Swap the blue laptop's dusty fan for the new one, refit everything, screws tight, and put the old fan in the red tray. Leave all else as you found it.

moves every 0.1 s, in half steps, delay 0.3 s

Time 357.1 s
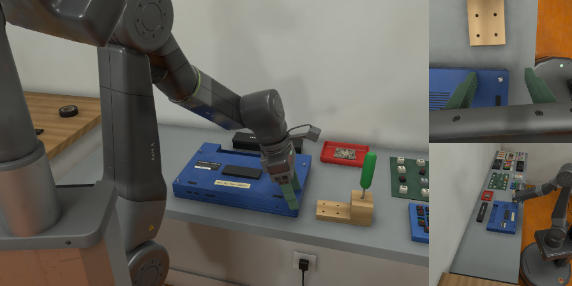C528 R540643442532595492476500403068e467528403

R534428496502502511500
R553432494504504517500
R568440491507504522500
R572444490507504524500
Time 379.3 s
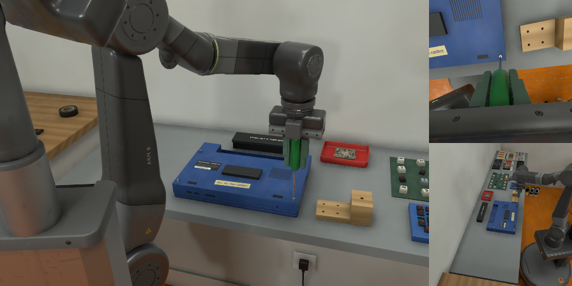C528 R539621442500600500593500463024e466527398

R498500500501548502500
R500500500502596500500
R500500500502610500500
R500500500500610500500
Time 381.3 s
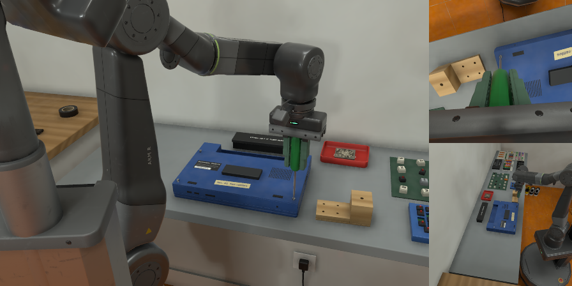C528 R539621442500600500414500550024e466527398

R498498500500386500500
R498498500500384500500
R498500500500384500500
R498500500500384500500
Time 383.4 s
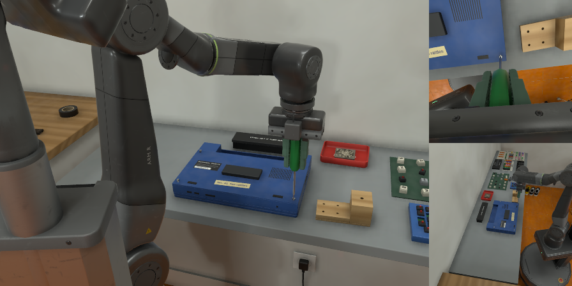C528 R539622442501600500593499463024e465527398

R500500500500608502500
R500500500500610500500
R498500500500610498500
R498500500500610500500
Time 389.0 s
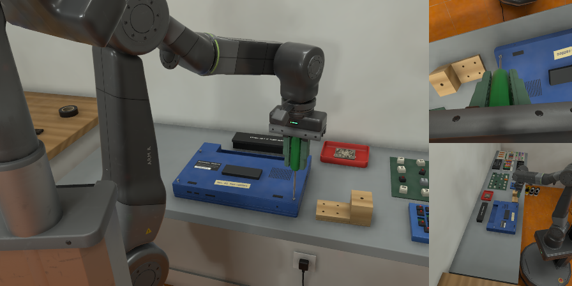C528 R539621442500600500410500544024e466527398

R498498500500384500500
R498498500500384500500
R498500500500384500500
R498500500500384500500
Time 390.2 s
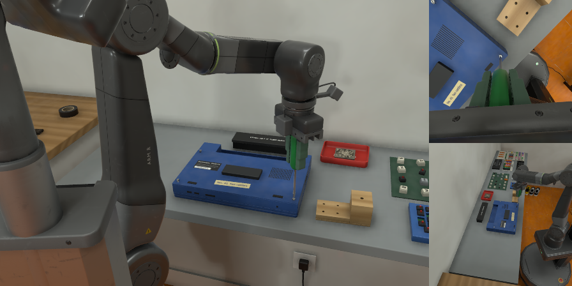C528 R539620442500600500553500415024e466527398

R491506504500476500500
hold
hold
R496500501
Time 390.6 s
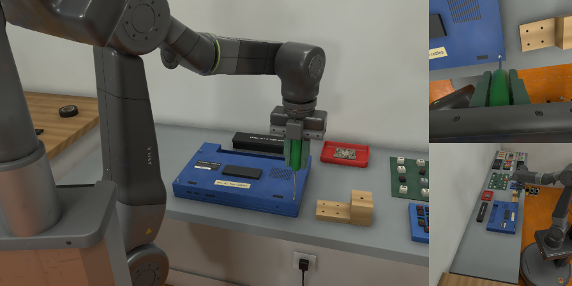C528 R539621442500600500593500462024e466527398

hold
R496500501502510500500
R498500500502548500500
R500500500501590502500
R500500500500608502500
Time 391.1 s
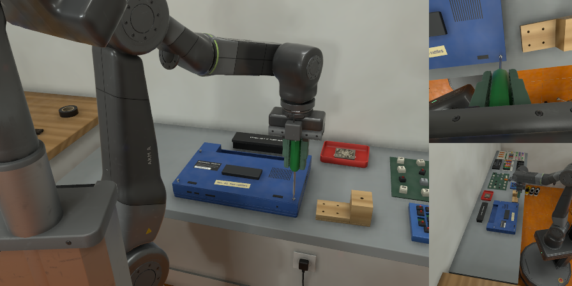C528 R539622442500600500593499463024e466527398

R500500500500608500500
R498500500500608500500
R498500500500610500500
R498500500500610500500
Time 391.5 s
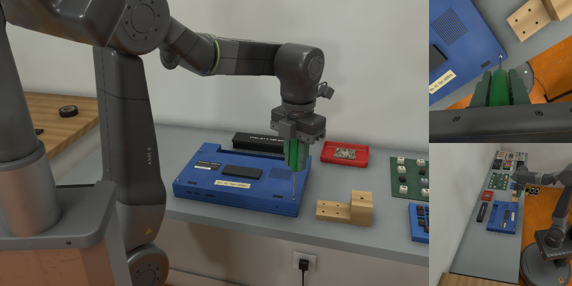C528 R539622442500600500567500425024e466527398

R498500500500610500500
R498500500500610500500
R498500500500610500500
R498500500500610500500
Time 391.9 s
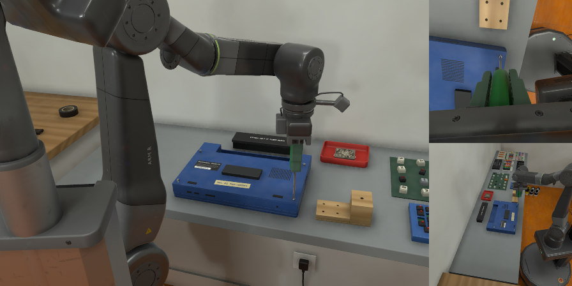C528 R539622442500600500479500402024e466527398

R498500500500610500500
R498500500500610500500
R498502500500608500500
R498502500500608500500
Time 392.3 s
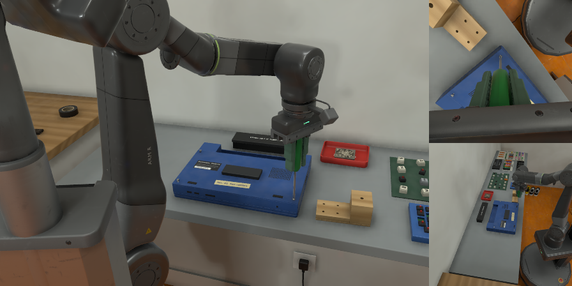C528 R539622442500600500413500451024e466527398

R498500500498598500500
R498496500498538500500
R498490500500468500500
R500490500500420500500
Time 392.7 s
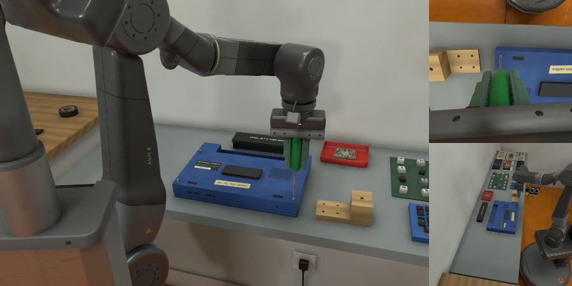C528 R539622442500600500405500532024e466527398

R498494500500394500500
R498498500500386500500
R498498500500384500500
R498498500500384500500
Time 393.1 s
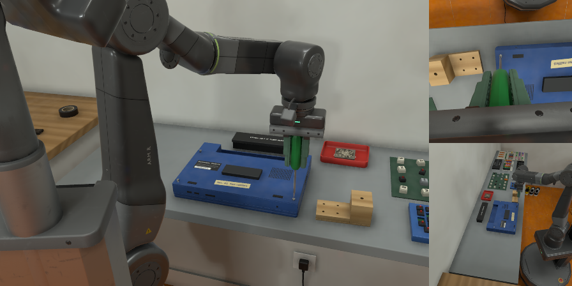C528 R539621442500600500402500522024e466527398

R498498500500384500500
R498500500500382500500
R498500500500382500500
R498498500500384500500
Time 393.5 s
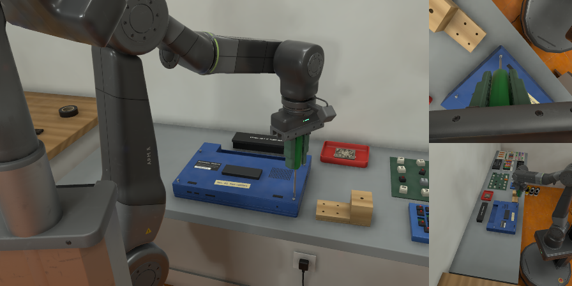C528 R539620442500600500421500438024e465527398

R498498500500384500500
R498500500500384500500
R500502500500384500500
R500504498500384500500
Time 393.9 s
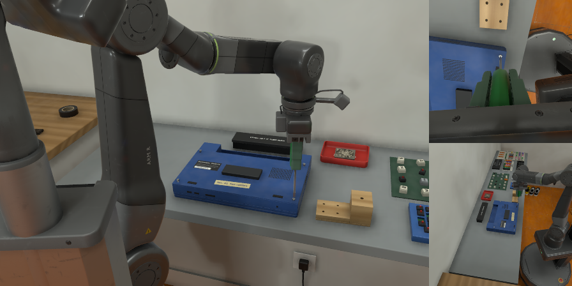C528 R539620442500600500499500400024e465527397

R500504500500392500500
R496504501500432500500
R491504502
R491504502500496500500
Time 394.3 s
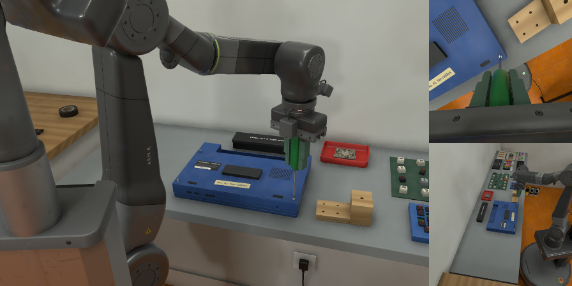C528 R539621442500600500570500429024e466527398

hold
hold
R498502501501538502500
R500502500501576502500
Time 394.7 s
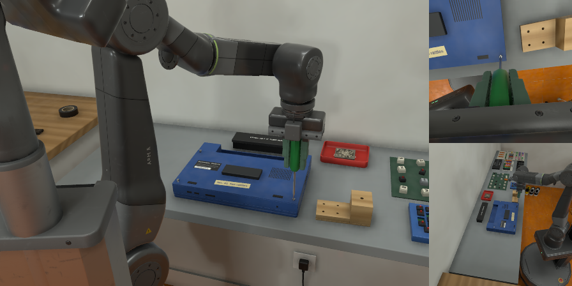C528 R539622442501600500593500463024e465527398

R500502500502588500500
R500502500500588500500
R500502500500588500500
R500502500500590500500
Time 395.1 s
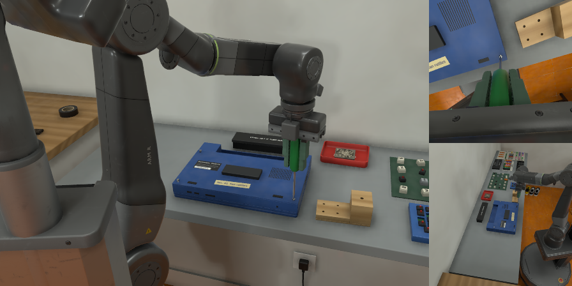C528 R539622442500600500580500439024e466527398

R498502500500588500500
R498502500500584500500
R498502500500574500500
R500502500500560500500
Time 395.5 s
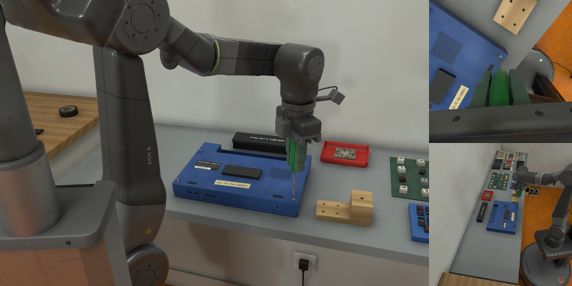C528 R539622442500600500525500403024e466527398

R500502500500536500500
hold
hold
R498500500500490498500
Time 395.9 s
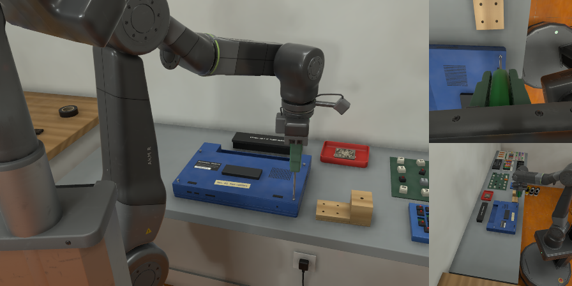C528 R539622442500600500477500403024e466527398

R498496500500476498500
R498482501500480500500
R493468503500484500500
R473470508500458500500
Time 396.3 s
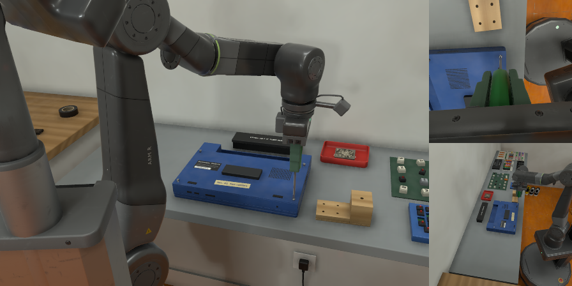C528 R539622442500600500472500404024e466527398

R453478518500424500500
R442488521500406500500
R437496522500400500500
R437498522500398500500
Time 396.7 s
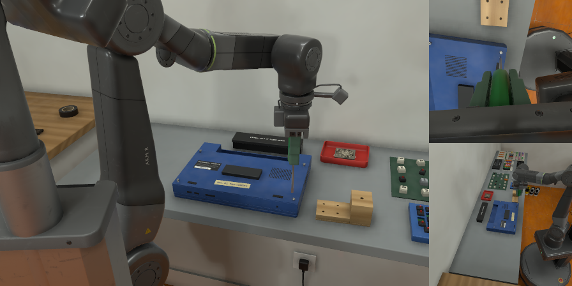C528 R537617443500600500495500400024e463526396

R437500522500398502500
R439500523500398502500
R439500523500398500500
R439498523502398500500
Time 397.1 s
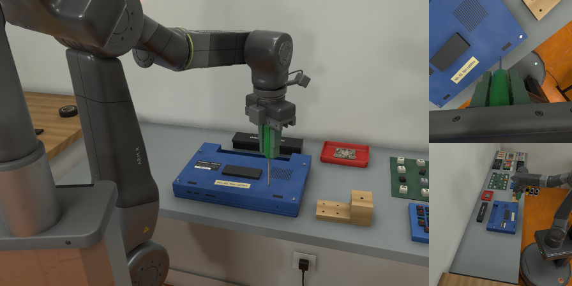C528 R523616448500600500564500424024e457526391

R439500523501398502500
R439500523500398500500
R437498522500396500500
R437498522500396502500
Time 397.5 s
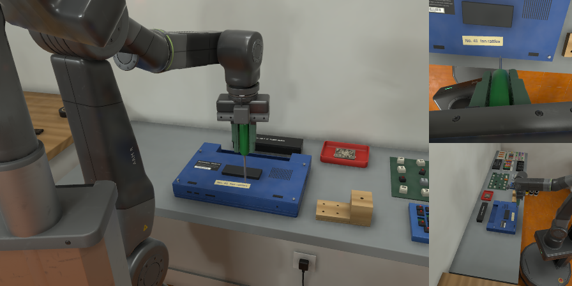C528 R510616453500600500600500492024e453525387

R439500523500398502500
R441500523502398500500
R440500521502398500500
R440500521500398500500
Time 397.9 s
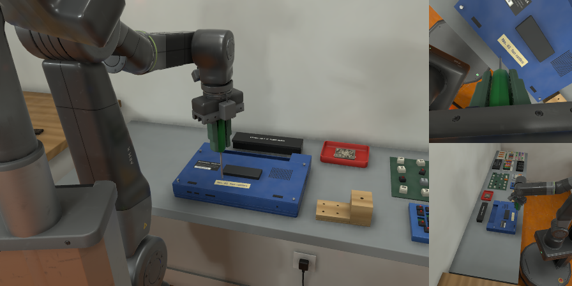C528 R498615457500600500581500558024e451525383

R439498523500398502500
R441498523500402502500
R446500520500410500500
R459500515502428500500
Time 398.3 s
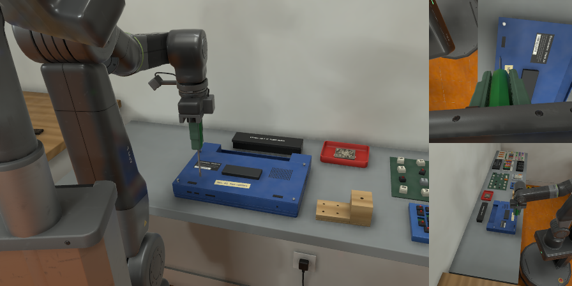C528 R482616462501600500506500600024e452526381

R473500510501452502500
R486500505500476502500
hold
hold
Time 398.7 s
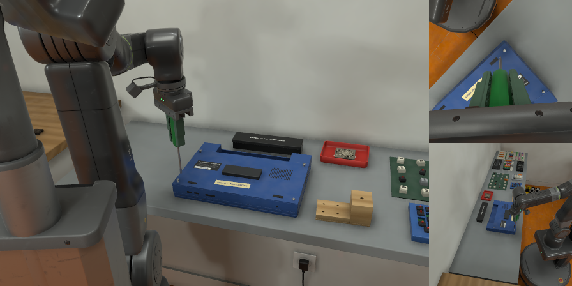C528 R471616466501600500443501582024e452526381

R500498500
R498500500500500500500
R498512501500496500500
R500522502500494500500
R500524502500494500500
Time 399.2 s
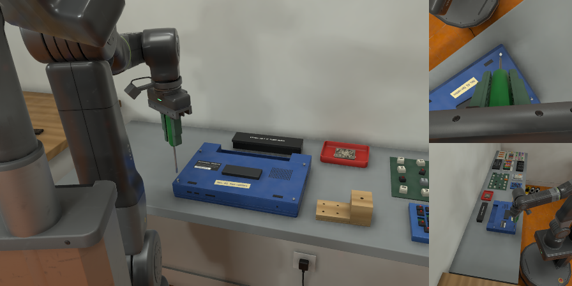C528 R469616467500600500434500575024e452525382

R500518500
R503510497
R505504495
R503504497
